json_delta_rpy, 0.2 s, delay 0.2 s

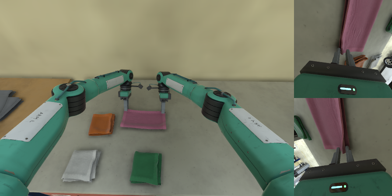R 652 -101 831, -56 1 -83, 83 -5 -56, 18. L 672 131 832, -50 2 -87, -87 6 50, 19. Base. Head 0 46. Camera 138 0 1482, 69 0 -72, 0 -100 0

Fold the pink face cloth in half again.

{"right": {"position": {"x": 4.1, "y": -1.6, "z": 9.3}, "rotation": {"roll": -0.5, "pitch": -3.6, "yaw": 0.0}, "grip": 0.20}, "left": {"position": {"x": 2.7, "y": 0.7, "z": 11.3}, "rotation": {"roll": 0.3, "pitch": -4.1, "yaw": 2.3}, "grip": 0.20}}
